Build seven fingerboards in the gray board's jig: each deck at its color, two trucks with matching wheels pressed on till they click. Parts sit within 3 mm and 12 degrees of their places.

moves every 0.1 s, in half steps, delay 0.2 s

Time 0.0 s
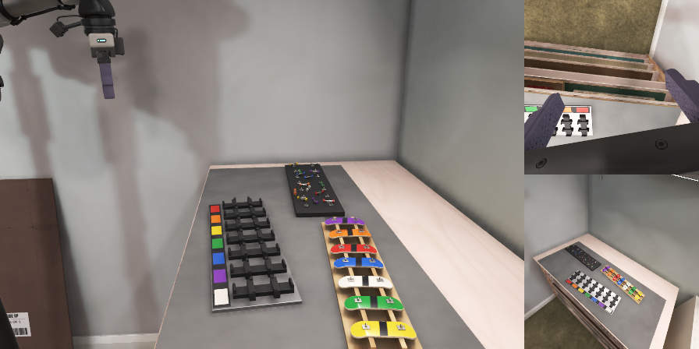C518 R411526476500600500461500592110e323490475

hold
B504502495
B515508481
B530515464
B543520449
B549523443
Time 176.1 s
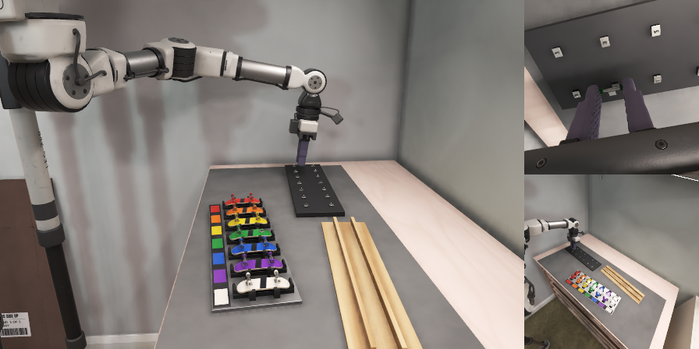C518 R524583522490599501504501400025e445507507

R502502500502500442500e379530529
R504500502501500438500
R504500502501500438500
R504498502502500440500
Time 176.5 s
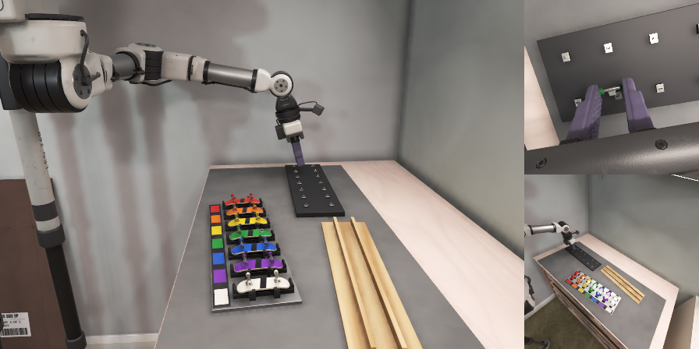C518 R525583522529596502504501400025e422510514

R504500500502502444500
R504500502502502448500
R504502502500500454500
R502502502500500462500
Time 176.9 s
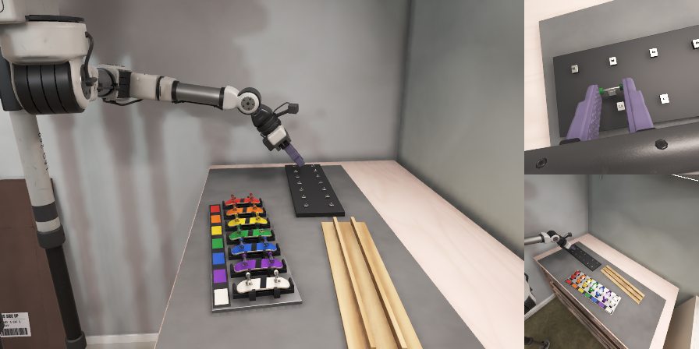C518 R525583522566575503504501400025e400522515

R502504502501500474500
R502512500
R500516500
R500516500500500500500
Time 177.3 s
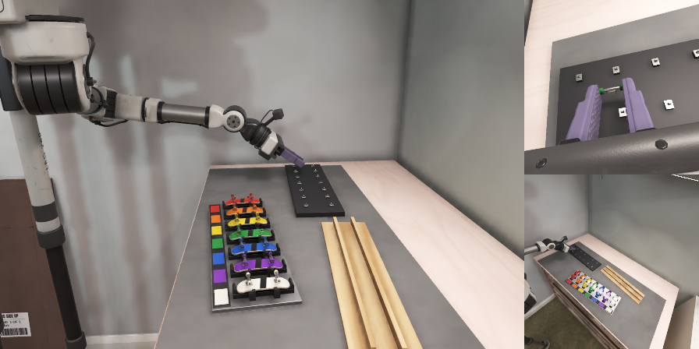C518 R526583522582557503504501400025e389535511

R500512500
R500508500
R500506500500500500510
hold
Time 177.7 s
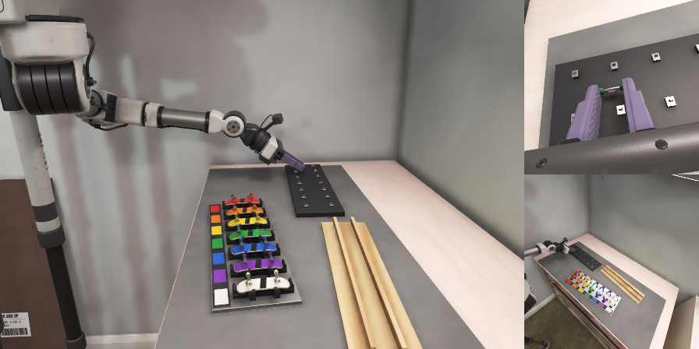C518 R526586522582557503504501400025e389538511

hold
hold
hold
hold
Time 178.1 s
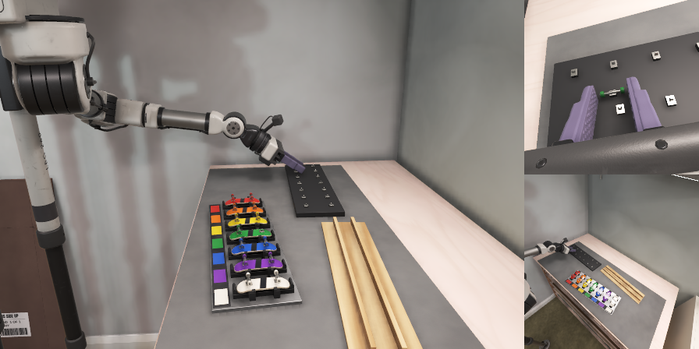C518 R526587522582557503503501400035e389538511

R492494500
R478484499
R474482499500500508500
R484488499499500522500
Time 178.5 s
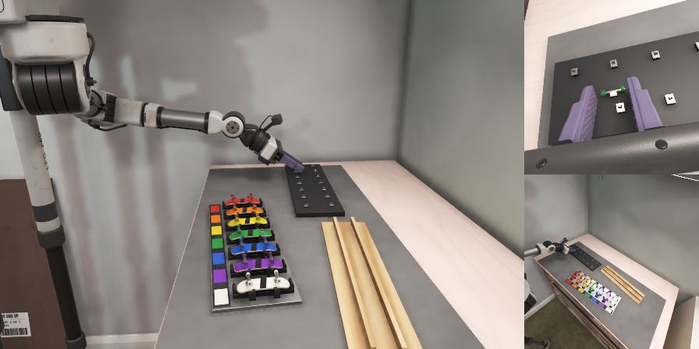C518 R525586522582557503504501400035e389538510

R494494500498500538500
R496494500498500552500
R502490500499500562500
R514490499499500566500
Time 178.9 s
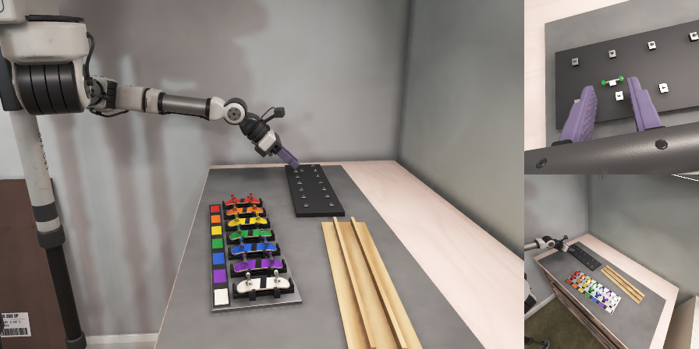C518 R522584522570572503504500400035e390529513

R520494499499500566500
R516500499499500564500
R510502500498500558500
R506502500498500548500
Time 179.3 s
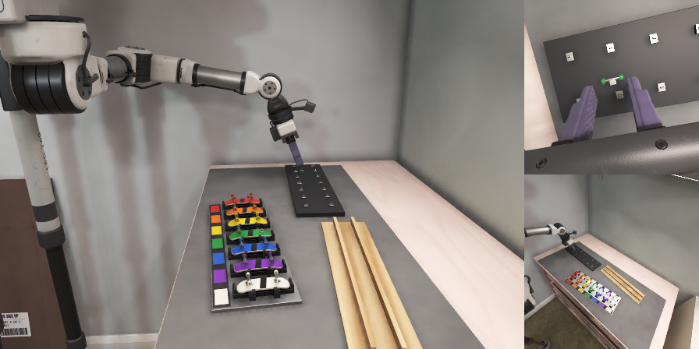C518 R524582522530595502504501400035e415511515

R502502500499500532500
R500500500
hold
hold
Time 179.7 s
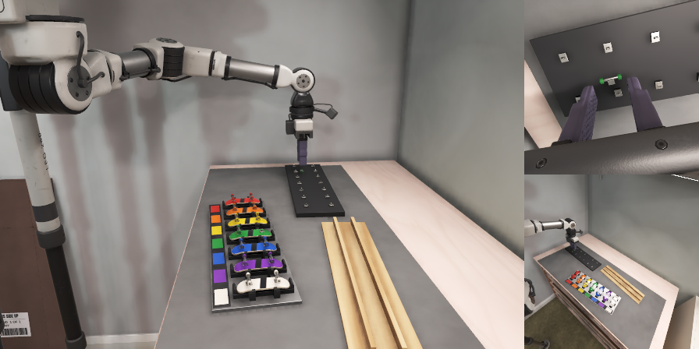C518 R525582522500600500504500400035e437507510

hold
R502512500500496500500
R504522502
R504526502500496500500
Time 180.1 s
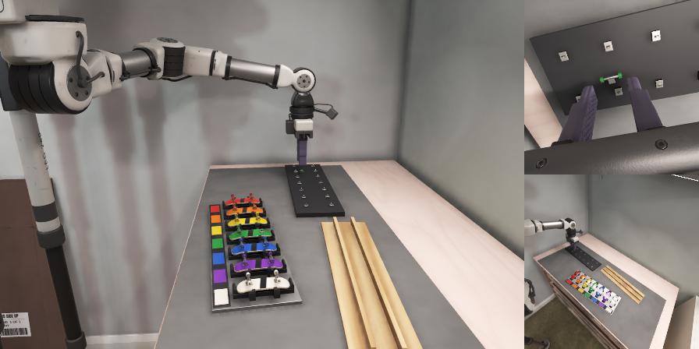C518 R525582522500600501504501400035e437507510

R502524500
R500518500
R500514500500500500466
hold
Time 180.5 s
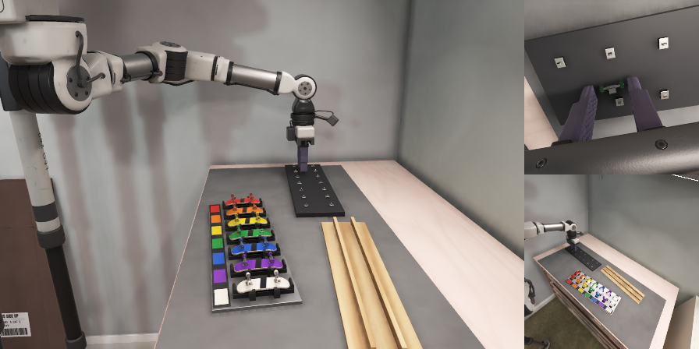C518 R526588522500600501506501400035e439510509

hold
hold
hold
hold
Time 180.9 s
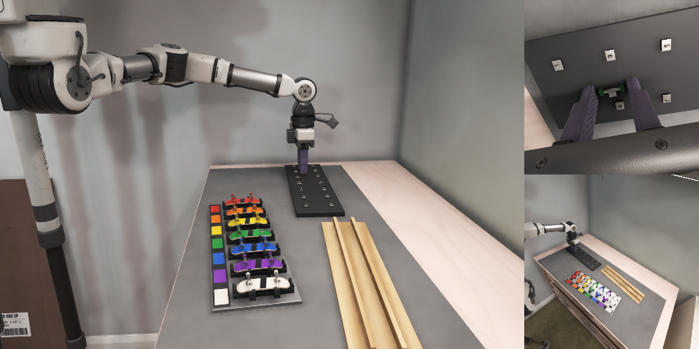C518 R526589522500600501506501400026e439510509

R500498500
R500488500
R500476498
R499460484500502500500
R500452462
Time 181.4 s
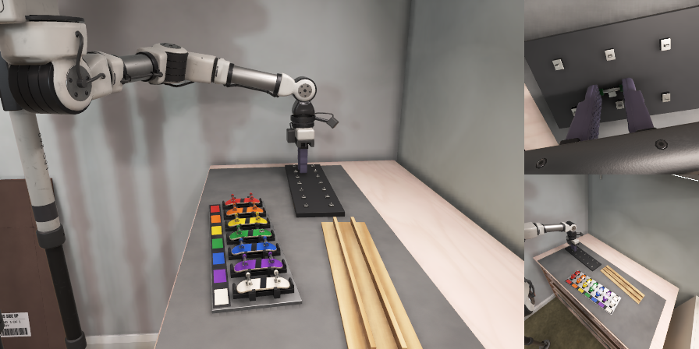C518 R526588522500600501506500400025e439510509

R503460424500504500500
R505476390500504500500
R505490372500506502500
R505498368
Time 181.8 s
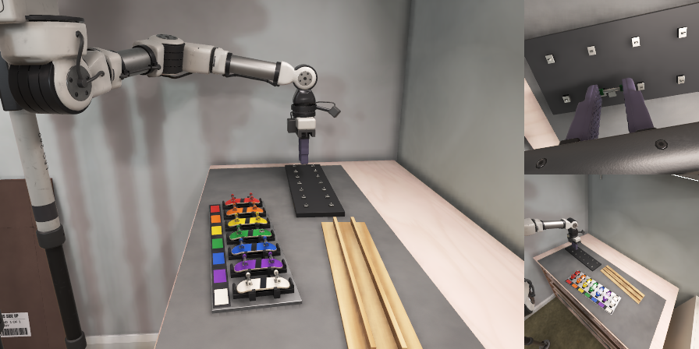C518 R526579514501600501505501400025e437504509

R505504370498504500500
R505510376498506500500
R504522400498506500500e532512489
R503534428500504500500e528522491
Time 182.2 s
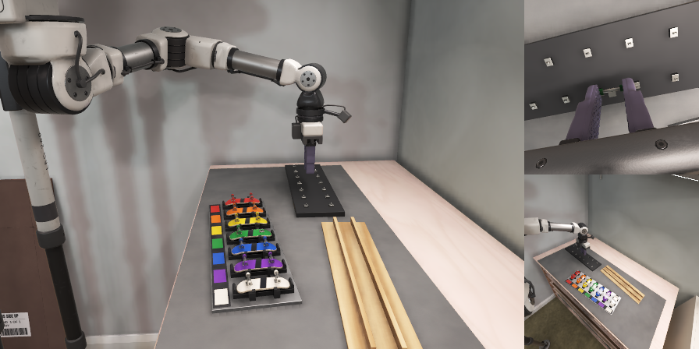C518 R528578487500600501501501400025e442501507

R500536462500504500500
R499530486
R500520500
R500516502
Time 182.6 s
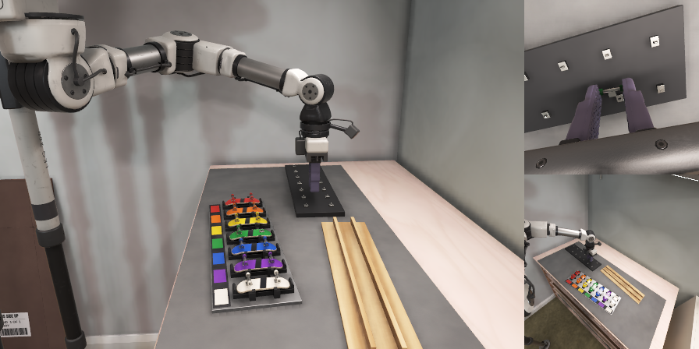C518 R528584471500600501498501400025e448504505

R500512500
R500508500500500500510
R500504500
hold
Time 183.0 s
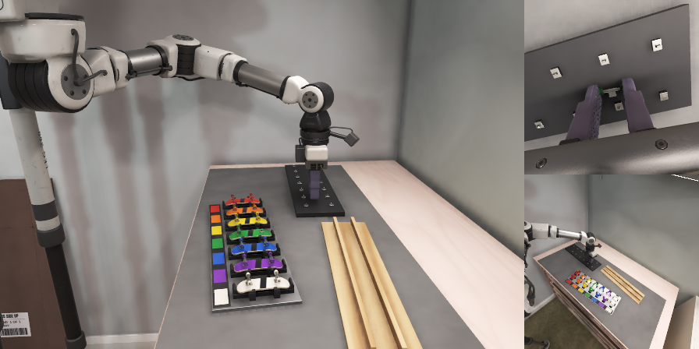C518 R528588470500600501497501400025e448506505

hold
hold
hold
R500498502
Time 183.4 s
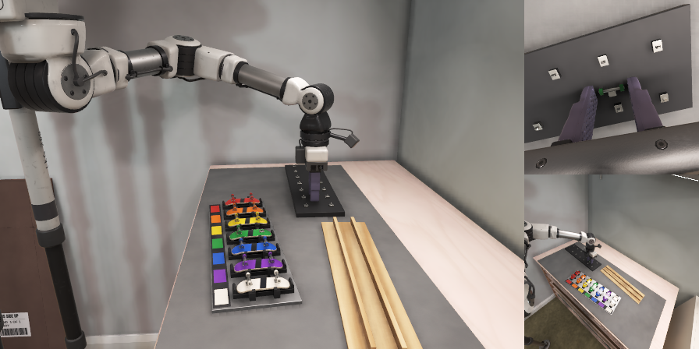C518 R528589470500600501497501400035e449506505

R500488500
R500480500500500504500
R498480500501500526500
R498486500502500552500
R510492498503500566500
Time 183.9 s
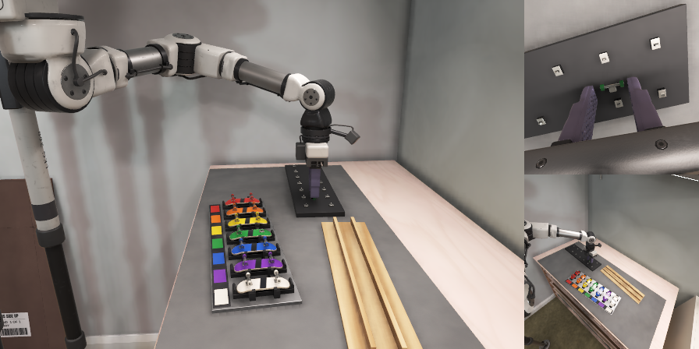C518 R528586471497600501497501400035e449505505

R518494497501500568500
R516492497501500564500
R508492500502500560500e599542386
R504494500504500540500e566526413
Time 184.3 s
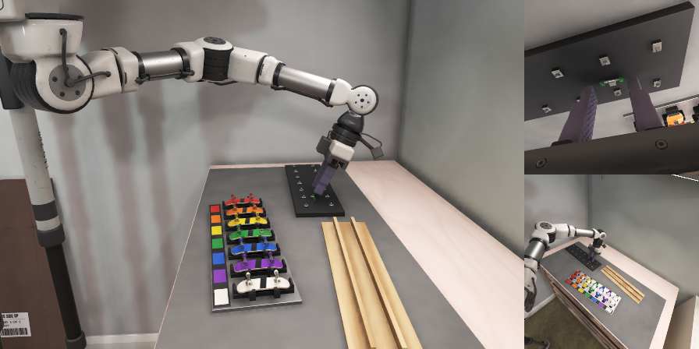C518 R530584470453588501497500400035e469508490

R502496500503500518500
hold
hold
R494508502
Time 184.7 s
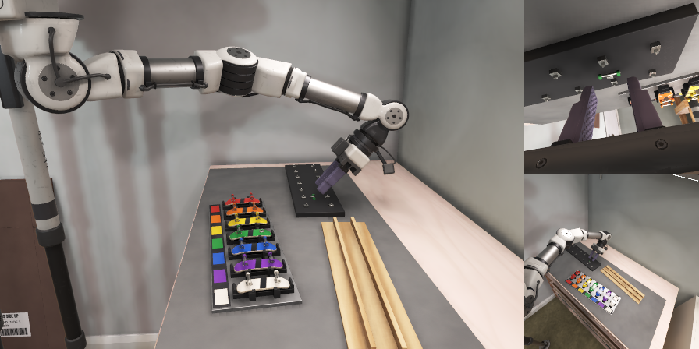C518 R531582470433574502498500400035e483514473

R488514502500502498500
R484516503
R484516501
R488514500
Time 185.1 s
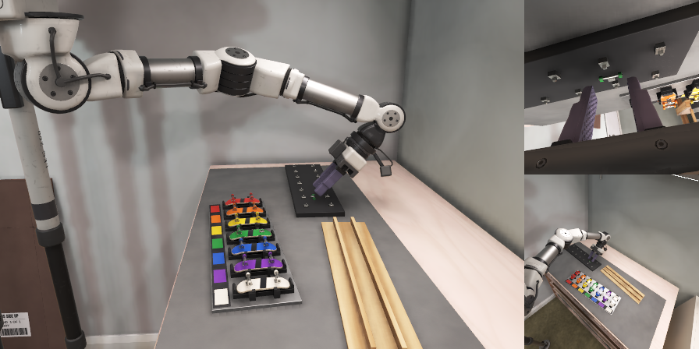C518 R529584471434575503497500400035e483514474

R492510500500500500466
R496504500
R498502500
hold
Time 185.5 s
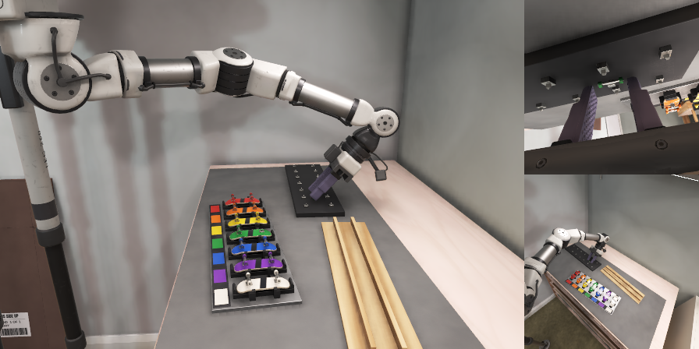C518 R527587471434575503496500400035e481514477

hold
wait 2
R500494500
R500490500500500498500
R500486500500500488500
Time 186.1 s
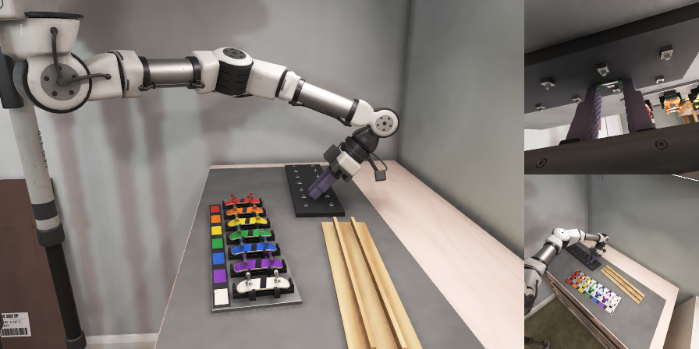C518 R527587471434575503496500400025e481514477

R498488500499500476500
R498492502499500464500
R498498500498500456500
R498502500498500448500
